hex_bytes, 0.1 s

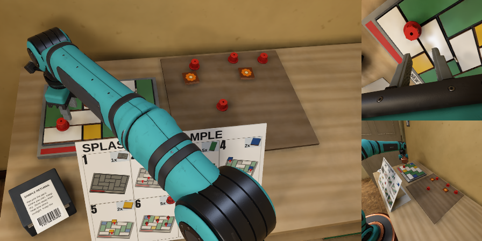R -262 784 597, 0 100 0, 14 0 99, 36. Base. Camera 884, 5 81 59, 100 -6 0

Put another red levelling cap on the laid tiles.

6CF81B7FC80180564BACF800800800
